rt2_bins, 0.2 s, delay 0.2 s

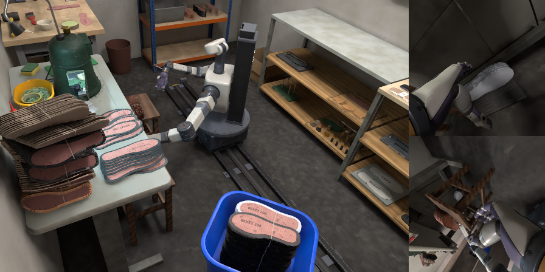R 519 -25 431, -3 95 31, 11 31 -94, 47, tips 15 16 124, 21 78 125, 4 77 125, -12 78 122, -27 80 110. L 547 698 226, 18 16 -97, -73 -64 -24, 96, tips 15 27 114, 21 -121 114, 4 -121 116, -13 -122 112, -28 -115 94. Base. Camera -209 1945 1706, 12 -75 -65, -97 -21 6

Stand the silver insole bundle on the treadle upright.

0 128 128 128 128 128 128 130 128 128 128 128 128 128 128 128 128 128 128 128 128 128 128 143 136 116 128 128 128 0 128 128 128 128 128 128 128 128 128 128 128 128 128 128 128 128 128 128
